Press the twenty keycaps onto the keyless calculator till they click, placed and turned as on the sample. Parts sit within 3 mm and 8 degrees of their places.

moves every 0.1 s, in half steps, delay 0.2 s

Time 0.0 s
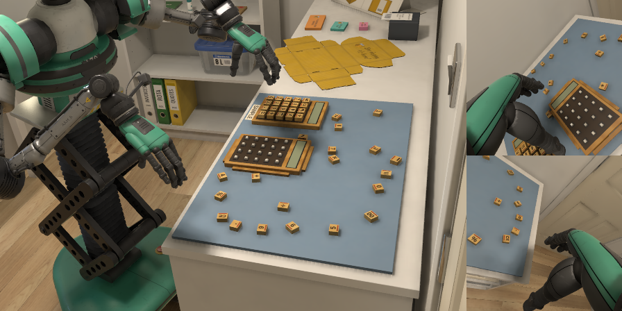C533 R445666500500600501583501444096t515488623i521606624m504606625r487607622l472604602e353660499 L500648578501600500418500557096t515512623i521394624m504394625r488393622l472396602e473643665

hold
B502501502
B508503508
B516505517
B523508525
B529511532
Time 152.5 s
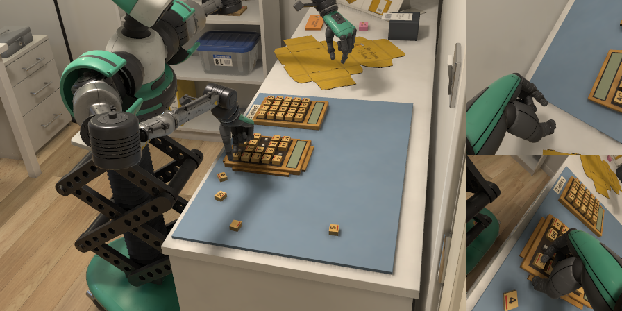C533 R483695558496599485532515593015t515524625i515565624m506543574r490540566l479539560e432629474 L568671648500600500441500580015t515474624i515432626m506457574r490459565l479461560e484636708

R501472504
R499478506i500499500
Ri500497499
R500498500
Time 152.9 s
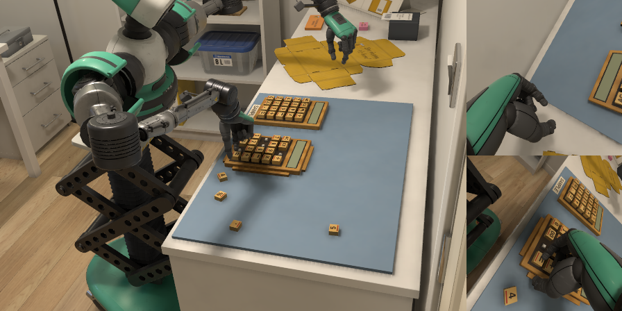C533 R482692557494599484532517593019t515524625i514573626m506543574r490540566l479539560e431628474 L568671648499600500441500581015t515474624i515432626m506457574r490459565l479461560e484636708

hold
R502498498500502500500t500501500i500498500
R501486485502516502500
R501474469505532503500
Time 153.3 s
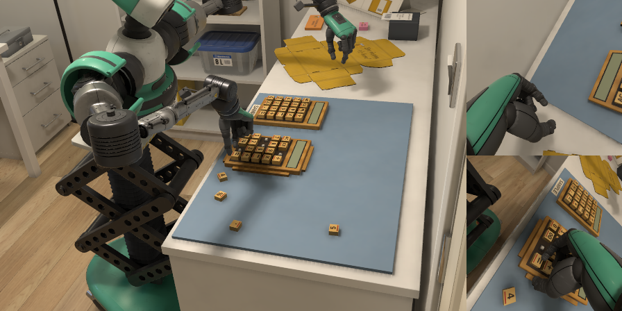C533 R482691558494598483532518593018t515524625i515571625m506543574r490540566l479539560e432627475 L568671648500600500441500581015t515474624i515432626m506457574r490459565l479461560e484636708

R499470443509550504500
R500474418511562504500e397510478
R500482393513576503500
R501490379515584503500
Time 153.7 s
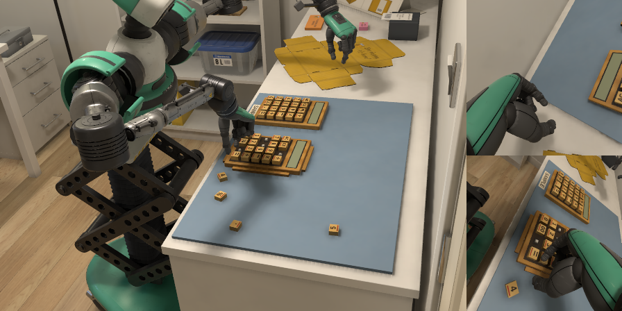C533 R483686552490599489551515585016t515525625i515569626m506543574r490540566l479539560e423628472 L568671648499600500441500581015t515474624i515432626m506457574r490459565l479461560e484636708

R499500367516590500500
R498508363516592496500
R497516367513590495500e388546531
R497524376513586493500
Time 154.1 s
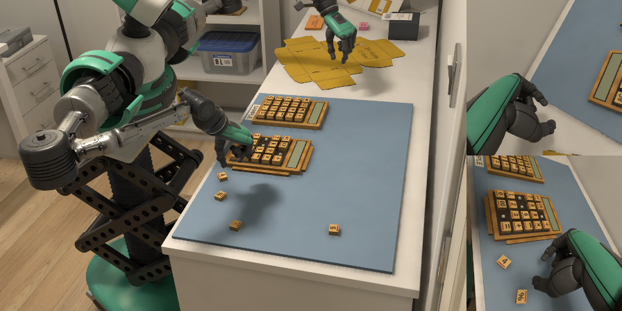C533 R483684528487599507590509543016t515525625i515569626m506543574r490540566l479539560e395635470 L568671648499600500441500581015t515474624i515432626m506457574r490459565l479461560e484636708

R497532394510578492500
R497540413506566492500
R499546441503552495500
R500548463501538496500
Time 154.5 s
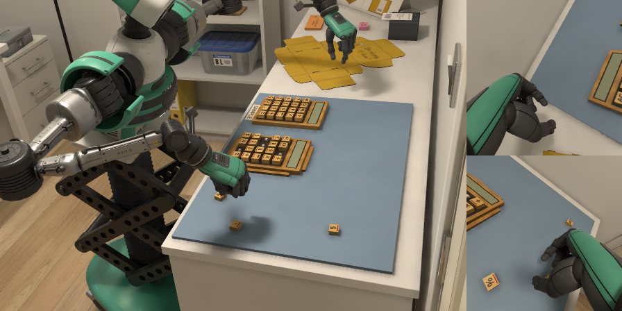C533 R483689503501598522599503483016t515525625i515569626m506543574r490540566l479539560e375643477 L568671648500600500441500581015t515474624i515432626m506457574r490459565l479461560e484636708

R500532484499520496500
R499512496500506498500
hold
hold
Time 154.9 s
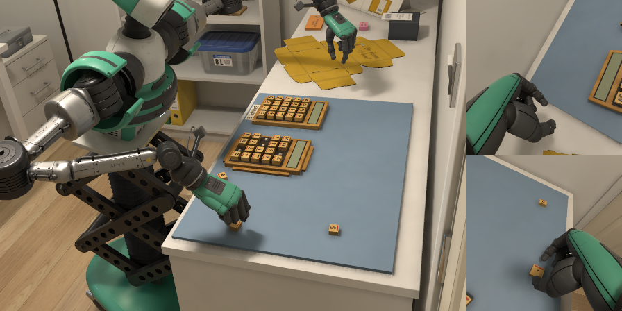C533 R483697494511597523590500456016t515525625i515569626m506543574r490540566l479539560e371644479 L568671648500600500441500581015t515474624i515432626m506457574r490459565l479461560e484636708

R500512500
R500524500498498500500
R500526500
R500518500t500503500i500496500
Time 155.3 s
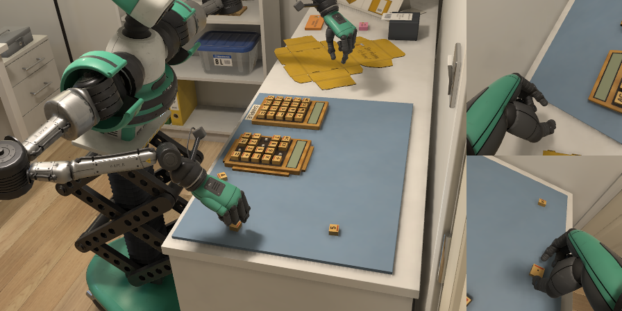C533 R483698494511597522590500456016t515525625i515569626m506543574r490540566l479539560e371644479 L568671648500600500441500581015t515474624i515432626m506457574r490459565l479461560e484636708

R500510500t500506500i500494500
Ri500494500
R500502500t500505500i501493500
Rt500505500i501493500
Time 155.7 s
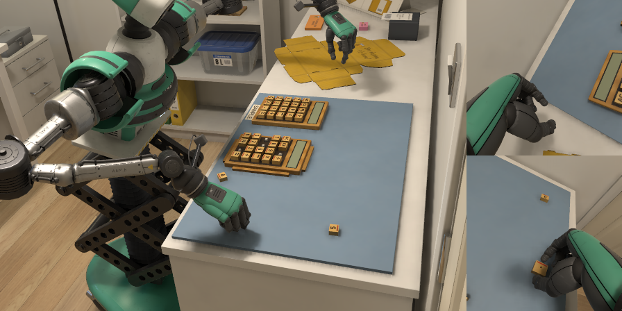C533 R483703494511597522590500457012t515527625i515567626m506543574r490540566l479539560e372643478 L568671648500600500441500581015t515474624i515432626m506457574r490459565l479461560e484636708

Rt500504499i500495499
Rt501509497i501491497m500500498r500501498l500501498
Rt501515495i502486495m500500497r500500497l500500497
Ri502486495
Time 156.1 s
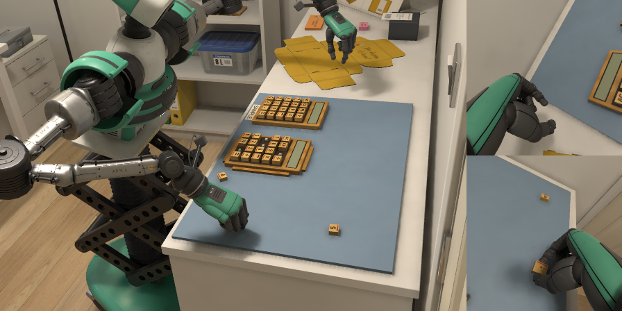C533 R483703494511597522590500457008t515530625i515563627m506543574r490540566l479539560e372643478 L568671648500600500441500581015t515474624i515432626m506457574r490459565l479461560e484636708

Rt501517495i502485495m500500497r500500497l501500497
R500498502500498500500m500500497r500500497
R499486506500488502500t502516495m500500497l501501498e502506502
R500474510501476504500m500500497r500500497l500500498
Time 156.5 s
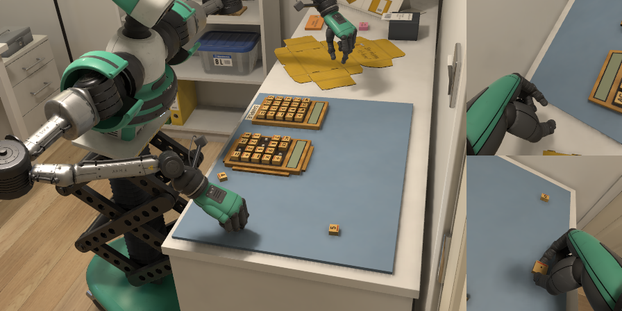C533 R483703494511597522590500457007t515531624i515561626m506544571r491540563l479539557e372643478 L568671648500600500441500581015t515474624i515432626m506457574r490459565l479461560e484636708

R502468520501462504500
R505470530501452504500m500500497r499501497l500500498
R505474542501442506500
R505476550502436508500m500500497l500501498
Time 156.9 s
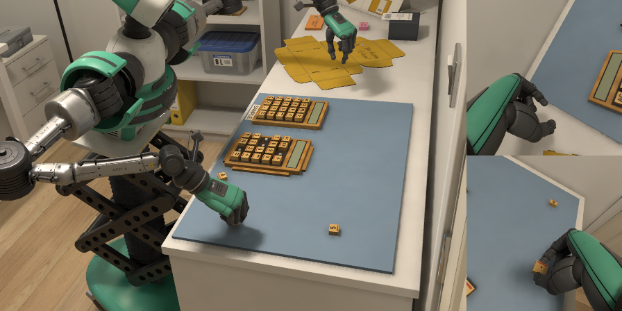C533 R483699497505597523596502472007t515531624i515562626m506544568r491540559l479539554e373643478 L568671648500600500441500581015t515474624i515432626m506457574r490459565l479461560e484636708

R507478560500428508500
R507482568498422509500m500501497r500501499
R507484576497416507500
R506486583495412507500r500501499l500501499
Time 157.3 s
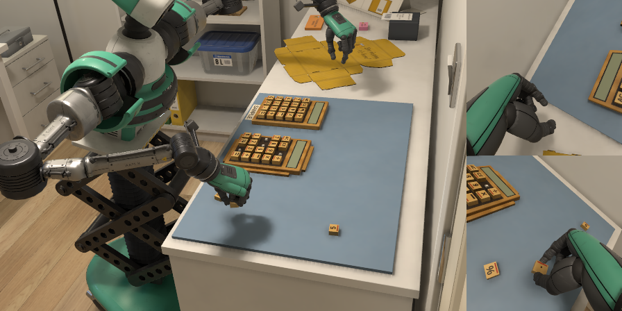C533 R483694507489597523598507517007t515531624i515562626m506544565r490541557l479540552e382640474 L568671648500600500441500581015t515474624i515432626m506457574r490459565l479461560e484636708

R507488587494408508500e624462488
R506492591494404508500e638458502
R504494591493404506500r500502499e639462516
R501498594493404504500e638470530
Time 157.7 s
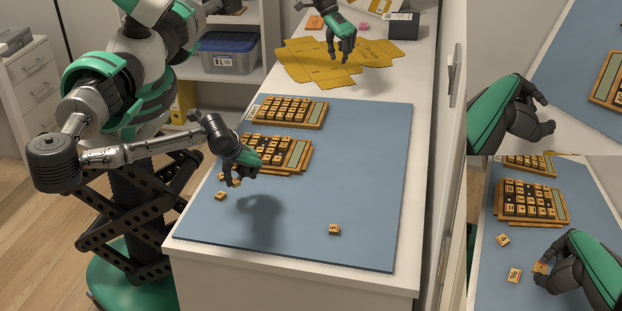C533 R484691523474596507569514571007t515531624i515562626m506545563r490542556l478541551e404634469 L568671648500600500441500581015t515474624i515432626m506457574r490459565l479461560e484636708

R501498594490404502500
R500500590490404500500
R499504586492408500500e620488567
R498506582493414497500e605490573
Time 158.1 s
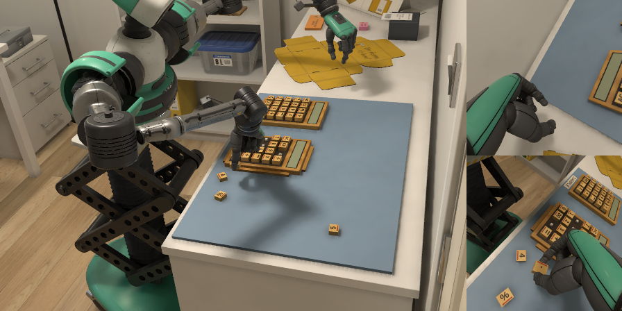C533 R485690541474595482506521598007t515531624i515562626m506545563r490543556l478541551e434627475 L568671648500600500441500581015t515474624i515432626m506457574r490459565l479461560e484636708

R498506574493418495500e591490578
R497508566495424495500e577494577
R497510558495432495500
R497512550497440495500
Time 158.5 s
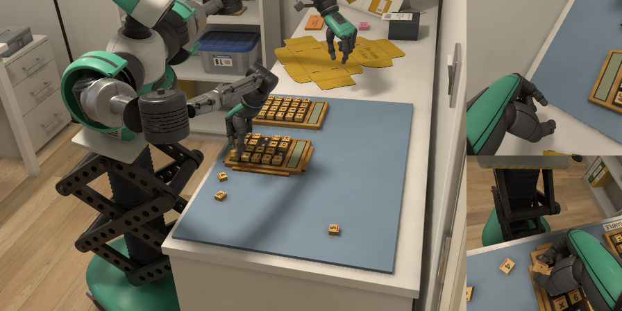C533 R485691557493593465447526580007t515531624i515562626m506545563r490543555l478541551e456625490 L568671648499600500441500581015t515474624i515432626m506457574r490459565l479461560e484636708

R496512538497446495500
R496514528497454497500
R498514519499464496500e517498529
R498514511500474498500
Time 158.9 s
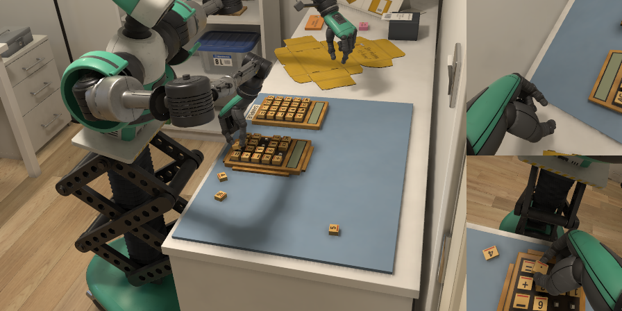C533 R485693568513592463418531548007t515531624i515562626m506545563r490543555l478541551e467625503 L568671648500600500441500581015t515474624i515432626m506457574r490459565l479461560e484636708

R499508504500486498500
hold
hold
R502500500500502502500
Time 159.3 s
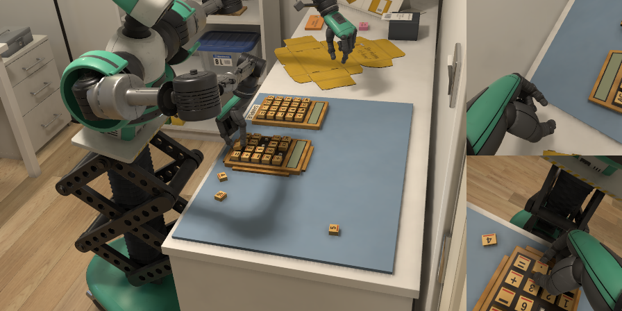C533 R485696571522591466410532530007t515531624i515562626m506545563r490543555l478541551e470626508 L568671648500600500441500581015t515474624i515432626m506457574r490459565l479461560e484636708

R502504500503502503500t501512497i502489497
Rt500504499i500496499
R500504500t500499500i500501500
R500502500t500499500i500501500
